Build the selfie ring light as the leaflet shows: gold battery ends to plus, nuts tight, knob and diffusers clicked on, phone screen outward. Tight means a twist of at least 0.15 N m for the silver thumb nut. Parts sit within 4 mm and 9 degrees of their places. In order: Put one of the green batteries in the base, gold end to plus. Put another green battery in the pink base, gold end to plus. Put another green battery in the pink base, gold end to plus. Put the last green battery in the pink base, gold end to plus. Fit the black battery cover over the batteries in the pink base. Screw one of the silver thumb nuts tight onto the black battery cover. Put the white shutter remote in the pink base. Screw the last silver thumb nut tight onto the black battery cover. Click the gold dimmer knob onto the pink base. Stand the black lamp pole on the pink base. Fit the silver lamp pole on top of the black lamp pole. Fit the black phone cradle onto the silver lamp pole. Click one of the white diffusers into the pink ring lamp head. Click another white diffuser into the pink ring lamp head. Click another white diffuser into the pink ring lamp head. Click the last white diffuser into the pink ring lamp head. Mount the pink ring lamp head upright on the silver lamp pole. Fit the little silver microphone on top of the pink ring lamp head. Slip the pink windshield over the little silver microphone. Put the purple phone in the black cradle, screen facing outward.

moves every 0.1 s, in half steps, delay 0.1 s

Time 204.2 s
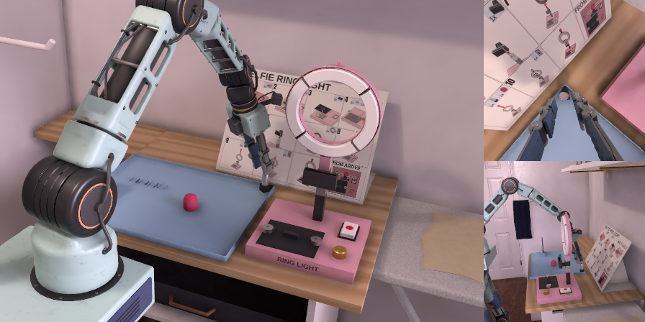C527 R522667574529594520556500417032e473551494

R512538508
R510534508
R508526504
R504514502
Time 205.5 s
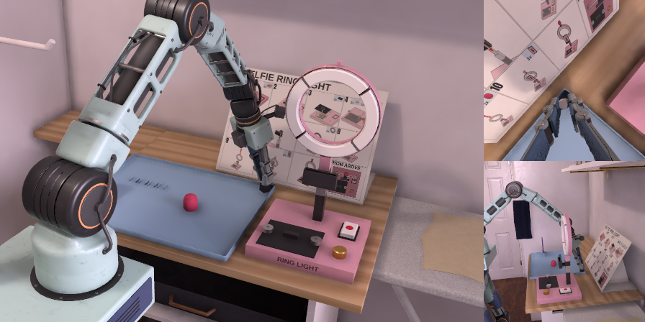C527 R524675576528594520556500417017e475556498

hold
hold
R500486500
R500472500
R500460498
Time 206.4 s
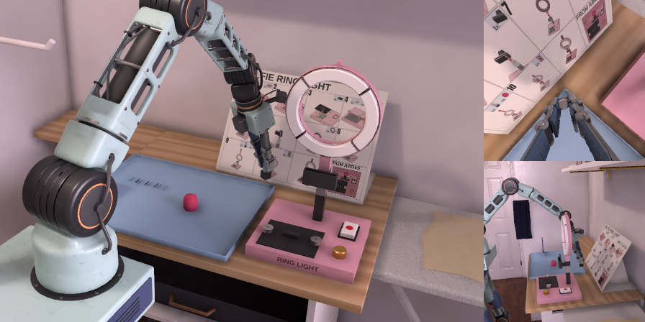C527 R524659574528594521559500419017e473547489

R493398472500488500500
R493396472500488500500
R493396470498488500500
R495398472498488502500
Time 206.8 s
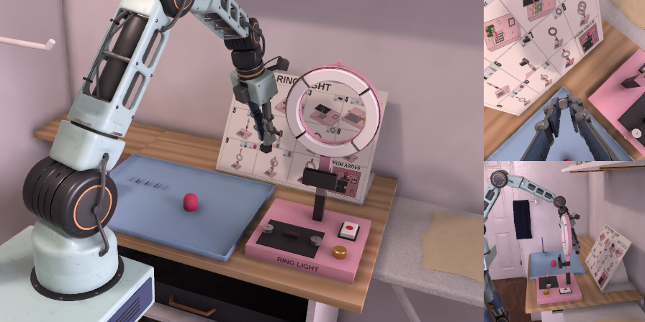C527 R522637568526594523566501425017e469537476

R493396472500488502500
R493396472500488500500
R495396472498488500500
R495398474498488500500
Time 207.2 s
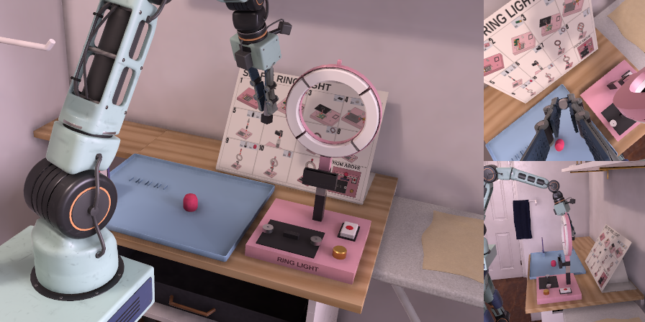C527 R521614562524594526572501431017e464531466

R497396474500486500500
R499396470500486500500
R505396468500486500500
R519404466500486502500
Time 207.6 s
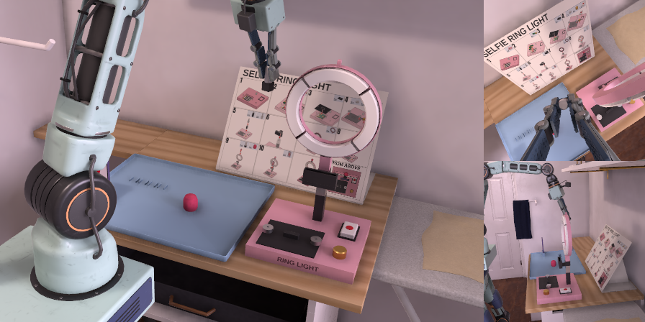C527 R520592555521594528579500439017e460529459

R535408463498484502500
R553422457498482500500
R569436456500480500500
R583454456500482500500e556518503
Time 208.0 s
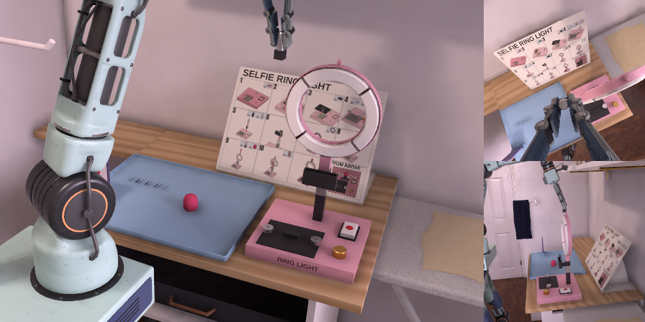C527 R528573547517594530587500450017e465530459

R593470458500482500500e568526508
R593488462500486500500e568532512
R585498468500488498500
R563502477500492498500
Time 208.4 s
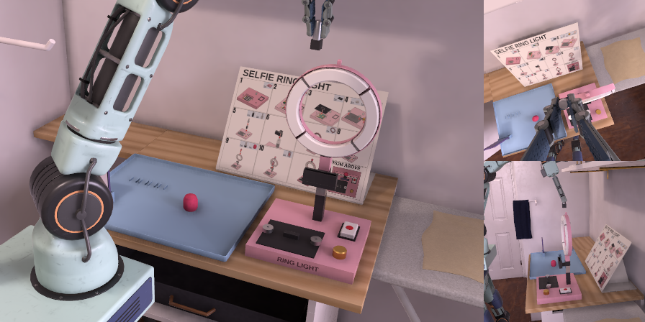C527 R547567538513594532592501461017e480536461

R542504487500494500500
R520502494
hold
hold
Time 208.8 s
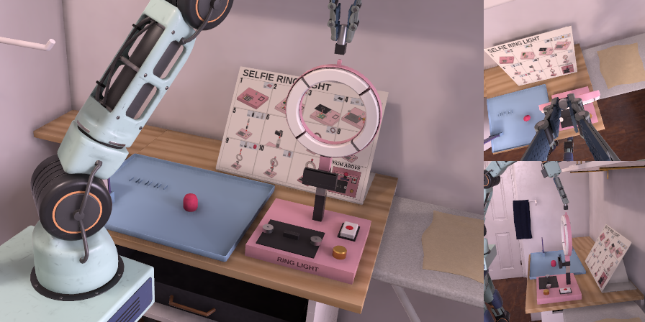C527 R555568535511594533594501465017e485539462

hold
R500514500500500498500
R500526500
R498526498500500498500
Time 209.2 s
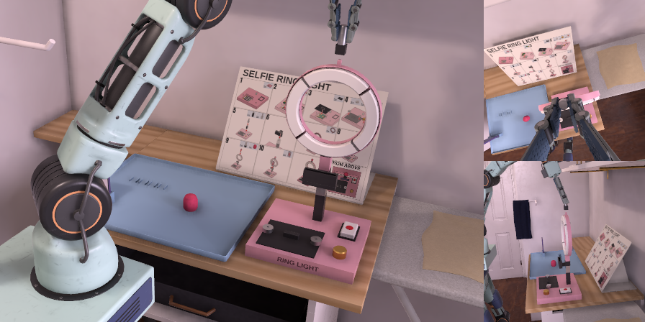C527 R555570535512594533594500465017e483538461

R498520500498500496500
R498514500498500496500
R498512500498500496500
R500506500
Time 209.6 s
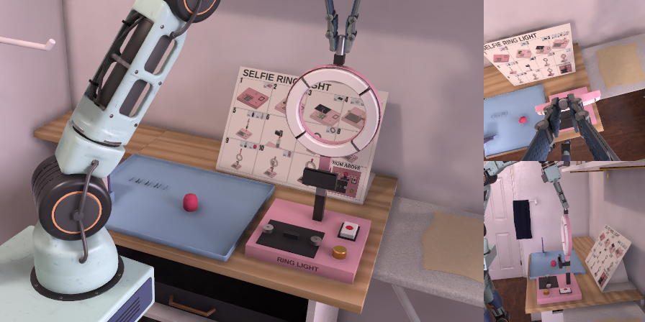C527 R555574535515594532594497465017e480536459

hold
hold
R500502500500500500513
hold
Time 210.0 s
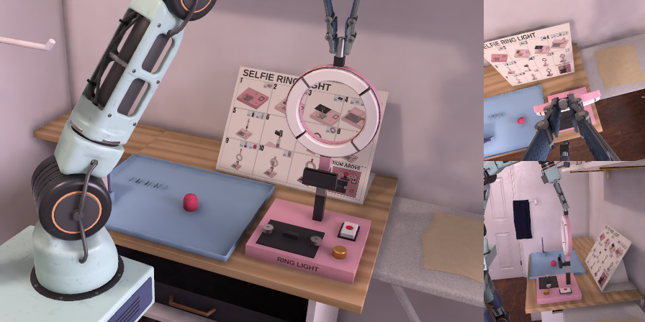C527 R555574535515594532594497465017e480536459

R500500500
hold
hold
hold
R490496484
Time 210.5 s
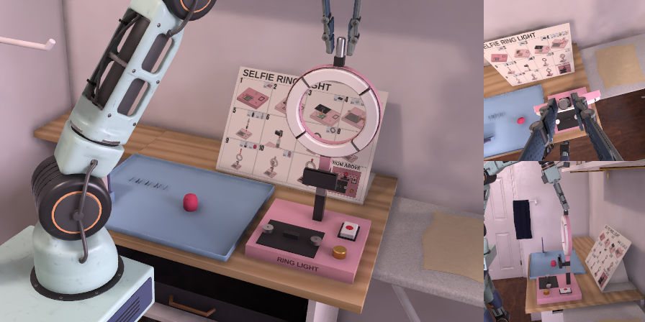C527 R555574535515594532594496465030e480535459

R481490464
R471482443
R465486435500498500518
R453516451502488502500
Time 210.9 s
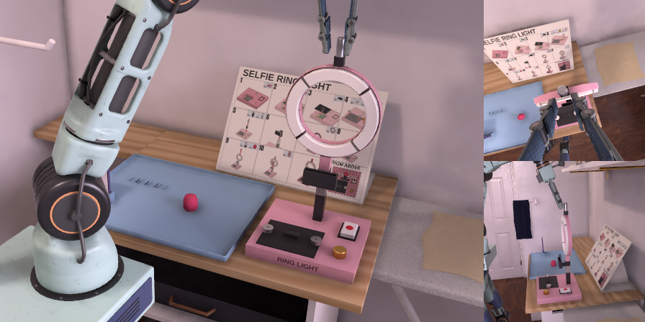C527 R550572526516593532594496465030e470530451

R441552475504476502500
R438578501504470504500
R440588515506468504500
R443592523506468504500
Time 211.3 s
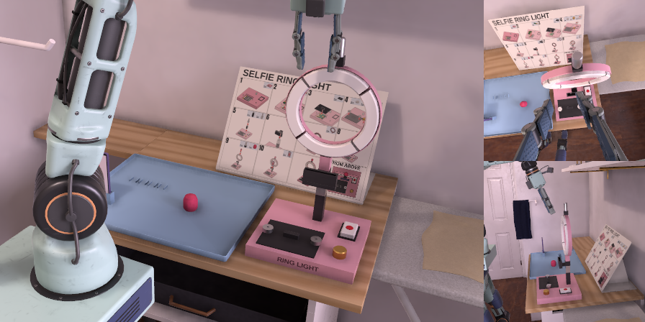C527 R538584522508592537598499482048e460526446

R441592523506466504500
R441594523506466504500
R443592523506468502500
R443592523506468502500
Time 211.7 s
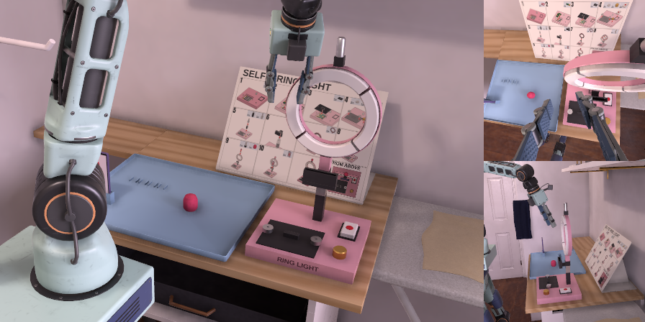C527 R526604527496591542600501506048e459526446

R441592523508466504500
R444592521508466504500
R444592521506468504500
R443592523506468502500
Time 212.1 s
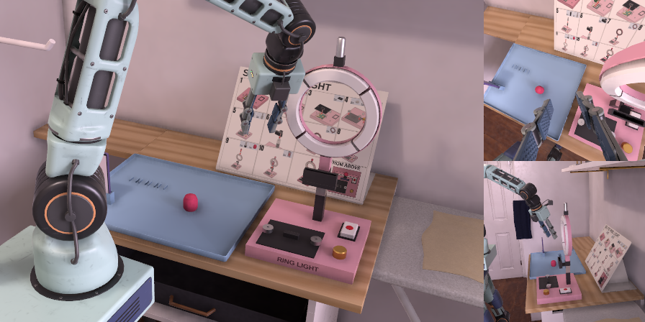C527 R513624532483588545595502531048e466528448

R443592523508468502500e558522513
R441592523508466502500
R444590521506468502500
R444590521506468502500
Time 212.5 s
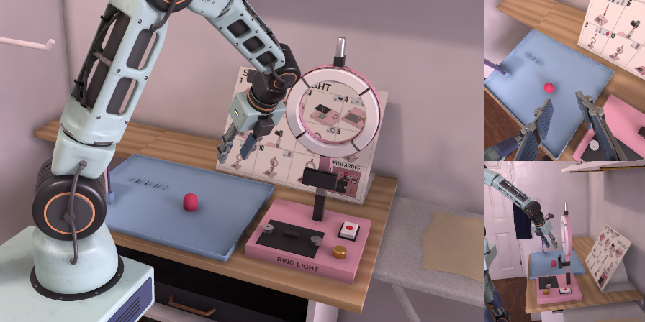C527 R501645537471585543584502554048e479534452

R443590523508468502500
R448586521506470502500
R454574517506474502500
R466556515504484502500
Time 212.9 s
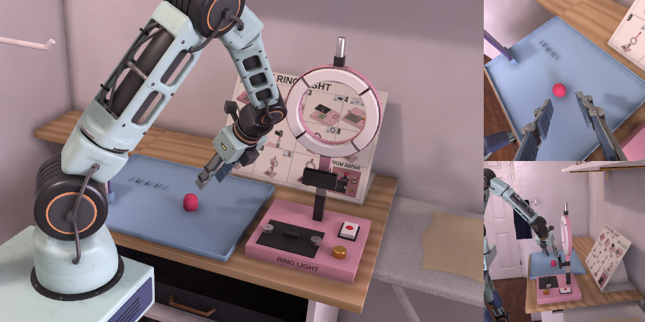C527 R489664542459583539569501572048e494544459

R478538509502492500500
R490518506
hold
hold
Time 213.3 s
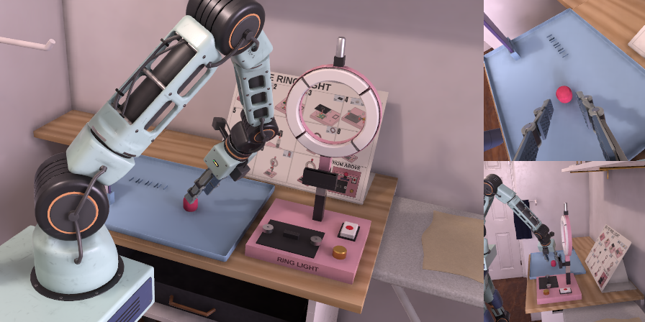C527 R485671544457582537565500576048e497548462

hold
R492512504
R486526510
R482534516
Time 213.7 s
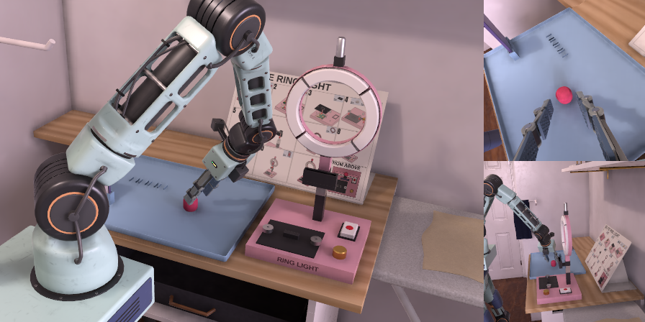C527 R483674545457582537565500576048e498549463

R482534516
R486528512500500500500
R490520508
R494510504
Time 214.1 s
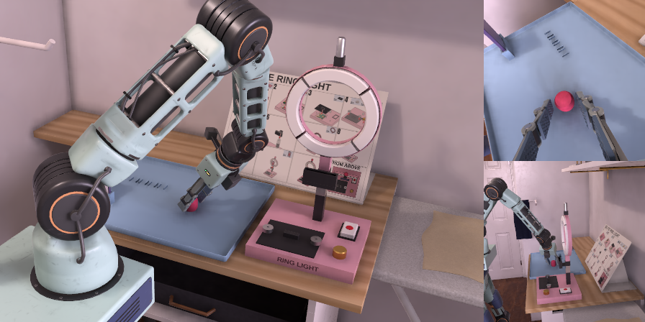C527 R480680548456582537565500576048e501554467

R498502502
hold
R500500500500500500460
R500500500500500500460
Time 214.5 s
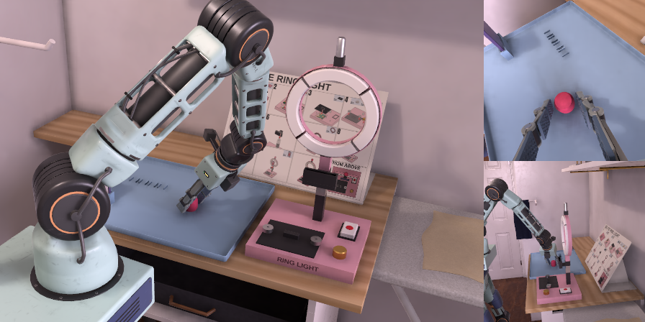C527 R480680548456582537565500576047e501554468

R500500500500500500460
R500500500500500500461
hold
hold
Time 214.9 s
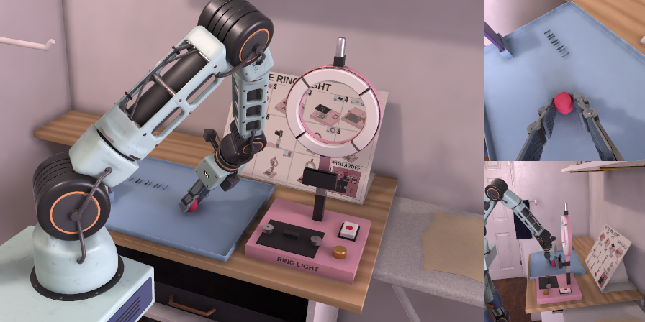C527 R480680548456582537565500576034e501554468

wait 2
R500488500
R500474500
R500458500
R500444500
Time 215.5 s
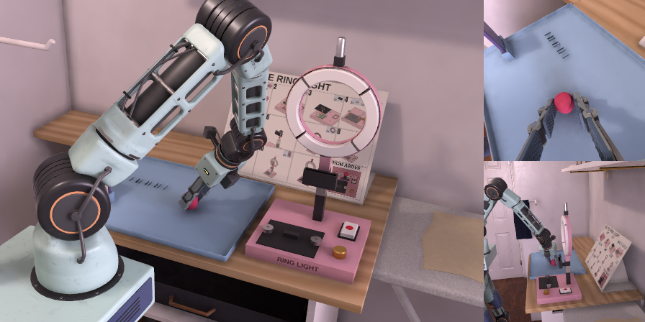C527 R480676548457582537565500576034e498550466

R502422500
R506404498500504500500
R516396492500510500500
R528398487500518502500
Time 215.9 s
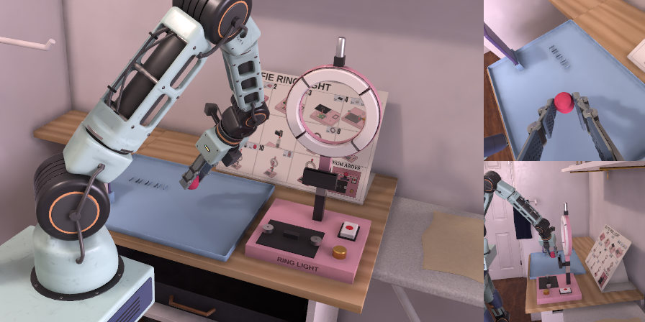C527 R481658548458582538567500574034e486539459

R544404483500526502500
R556408479500534500500
R561410477500536500500
R561412477502536500500
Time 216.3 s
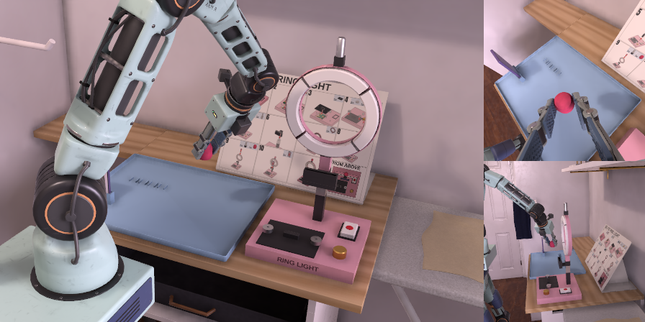C527 R491637543467582546581499558034e471530450

R563410475502538500500
R563410475500538500500
R561412477500536500500
R565412477500538498500
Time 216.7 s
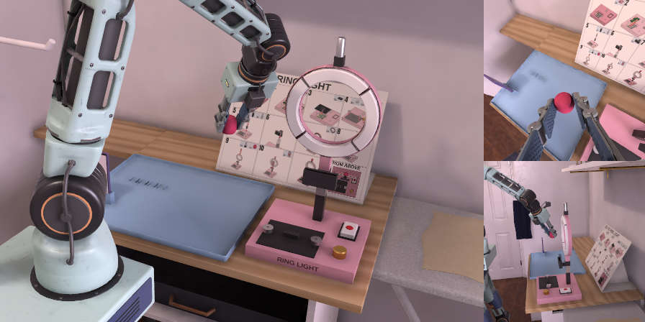C527 R504617538482582555594499534034e456525445

R563412477500536498500
R561412475500536500500
R561414475500536500500
R561414477500538498500
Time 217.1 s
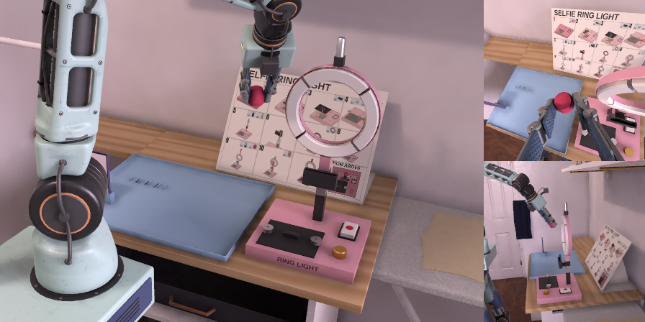C527 R517598533498582557600498506034e448524443

R561414477500538498500
R561412475502536498500
R563410475502536498500
R563412477500536500500
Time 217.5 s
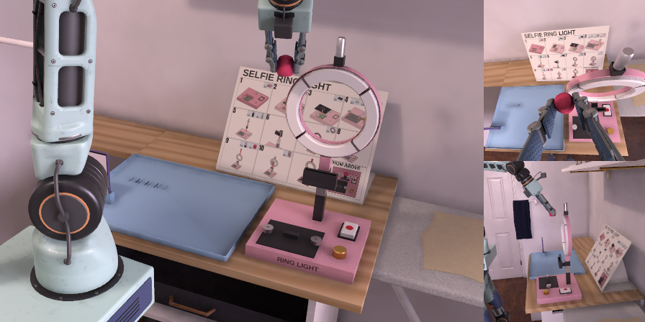C527 R530579527514582556598497479034e445524442

R568416488500538498500
R572426500500536498500
R569450524502528498500
R565476545502518498500
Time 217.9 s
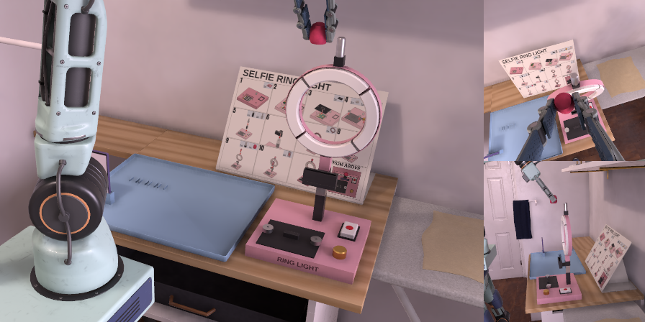C527 R545562525529582550589497454034e455525444

R549496549
R529506537
R512504518
hold
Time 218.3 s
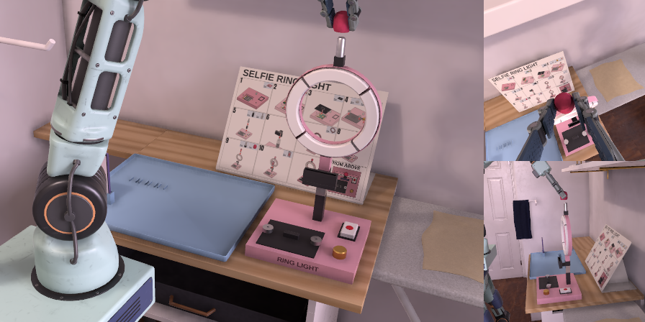C527 R554561534532581549586497449034e465528448

R500500500500500500500
hold
hold
R498512502
R498524502502502500500
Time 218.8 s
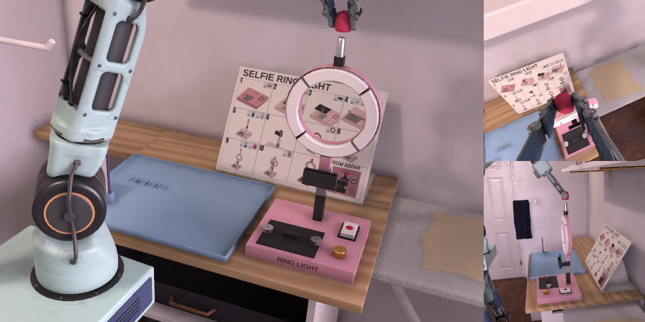C527 R554561534532581549586497449034e465528447

R498526502
R500522498
R502518498
R502516498
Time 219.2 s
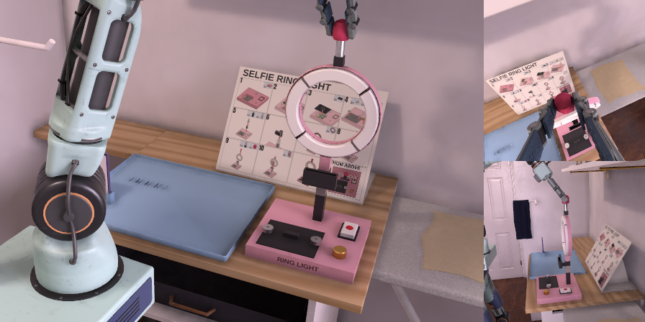C527 R554566534532581549586497448034e463527447

R500516500
R498516500
R500516500
R502514500
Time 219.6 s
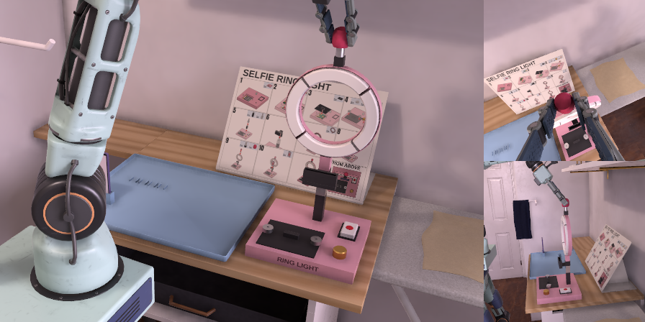C527 R554570534532581549586497448034e463527446

hold
hold
hold
R500500500500500500513
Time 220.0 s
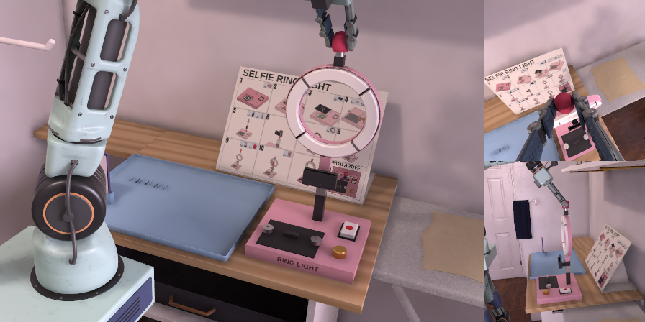C527 R554571534532581549586497448034e463527446

hold
hold
hold
hold
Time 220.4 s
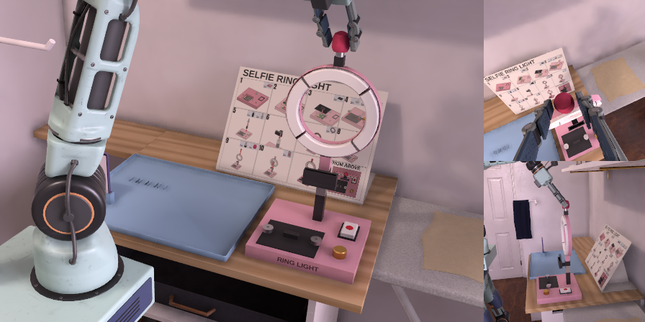C527 R554571534532581549586497448047e463527446

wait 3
R488496484
R477492467
R465488455
R459494457498498502534
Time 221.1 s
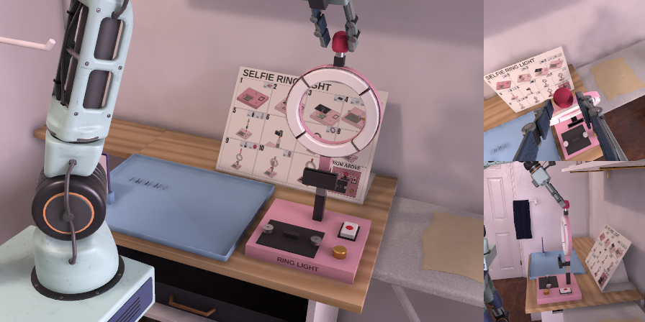C527 R551570530533581549586497448047e455525444

R442522481492496504500
R428552510486496508500
R417566528484494510500
R417568530484494510500
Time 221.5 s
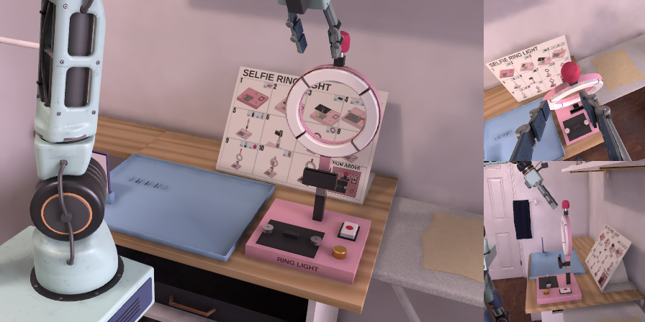C527 R537577528529585545587497451074e447524443

R419568526486494508500
R421564526486494508500
R419566528486494510500
R417568528486494510500
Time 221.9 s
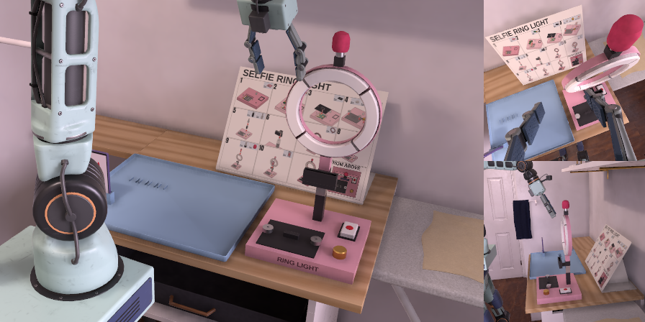C527 R520591534522591537589497455081e445524444

R419568528484494510500
R421564526486494510500
R419564526486494510500
R415564524488494508500
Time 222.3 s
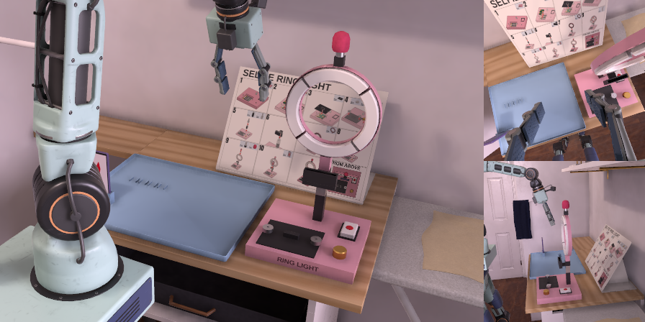C527 R502606540514595527591498459081e448524447

R413562524490496506500
R411558522492496506500e522504516
R410552520494496506500
R408550518496496504500
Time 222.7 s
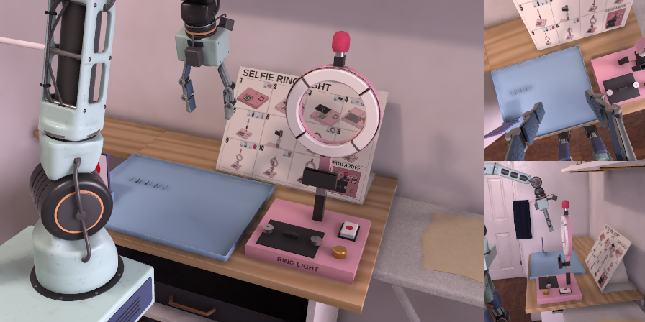C527 R483619545509598520592499462081e452525451

R402546516500496502500
R404542512
R402538508504498500500
R400536508506498500500
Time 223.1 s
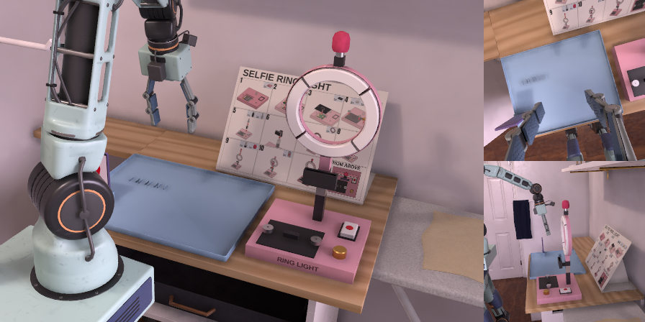C527 R462629548508598519593500463081e451526454

R400530506508500498500
R396528504510500498500
R398528504510498498500
R398528504510498498500
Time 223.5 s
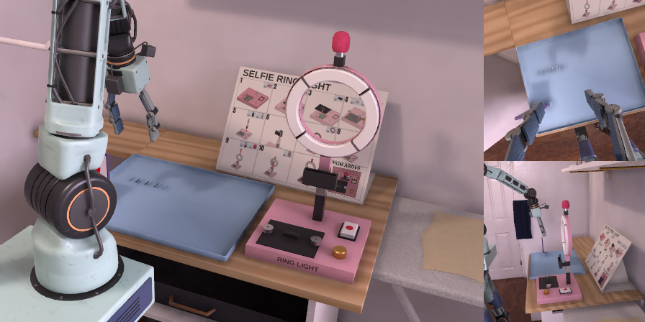C527 R440636549510596525593500464081e447526456

R406526504510500498500
R416524504508500498500
R444524505
R472524507502500500500
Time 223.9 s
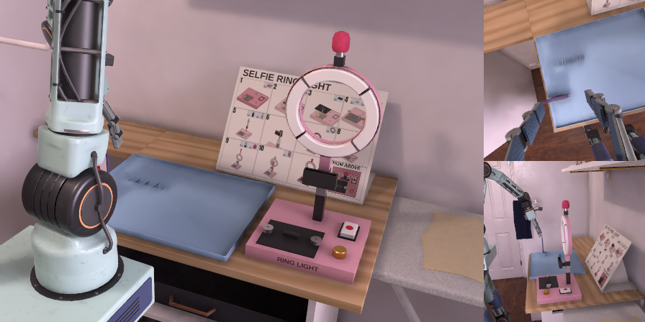C527 R421641550512594531593500464081e446527463

R492516504502500502500
R498504500
hold
hold
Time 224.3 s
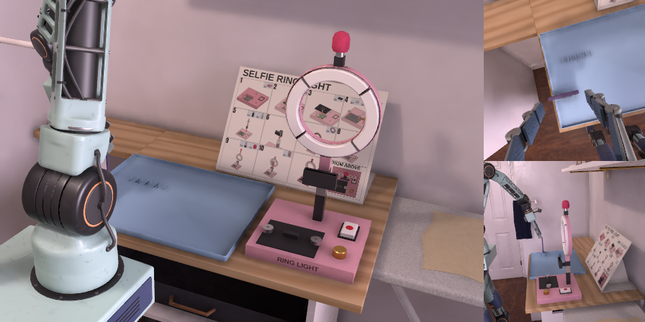C527 R419644550512594532593501464081e446528465

R502516506
R504530512
R506540516
R506540516e511518540
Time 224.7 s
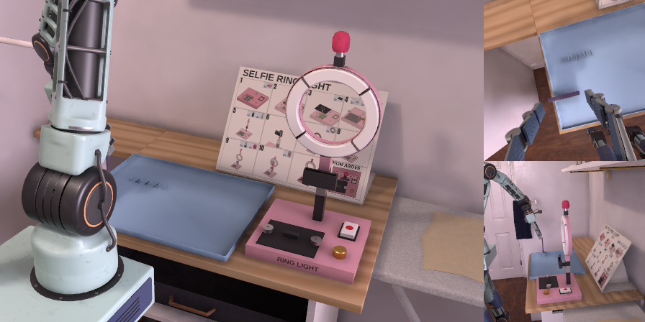C527 R419648552512594531593500464081e447530470

R504532510e509514532
R504522506e504510520
Re500504508
R500504500
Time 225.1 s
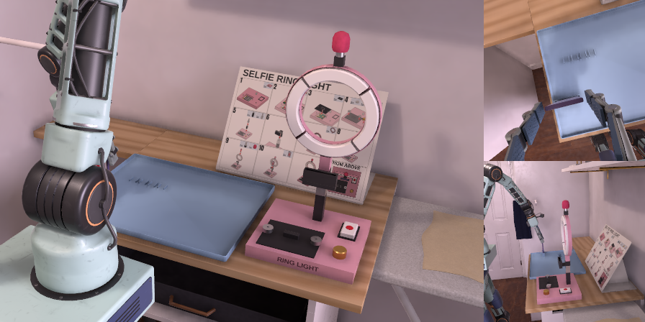C527 R420655554512594531593500464081e448532475

hold
R500500500500500500460
R500500500500500500460
R498500500500500500460
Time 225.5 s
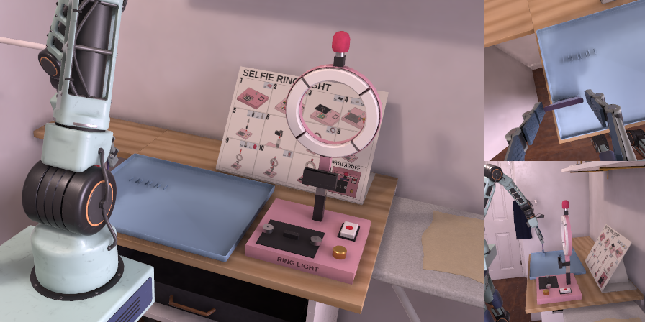C527 R420655554512594532593501464074e448532475

R500500500500500500460
R500500502500500500490
R500500500500500500490
R500500500500500500490
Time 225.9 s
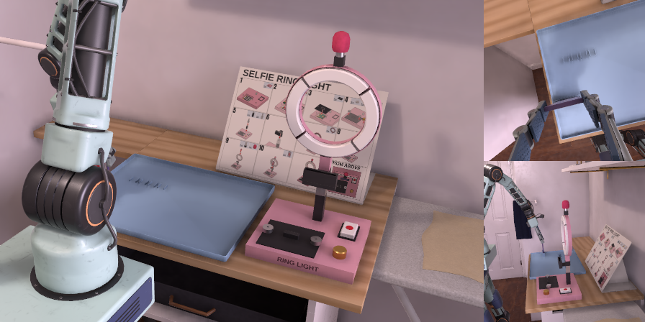C527 R420655554512594532593501464066e448532475

hold
hold
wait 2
R500488500
R500474500
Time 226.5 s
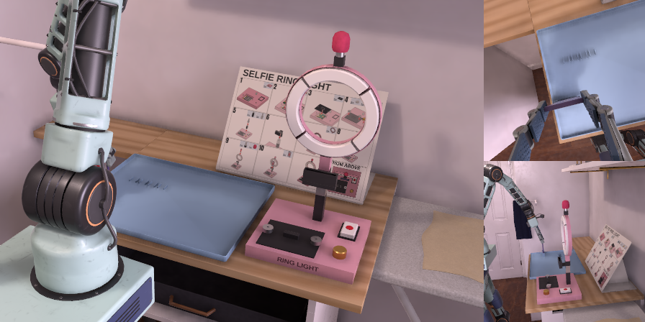C527 R420654554512594531593501464066e448532475

R500466500
R500466500
R502464500
R508458500
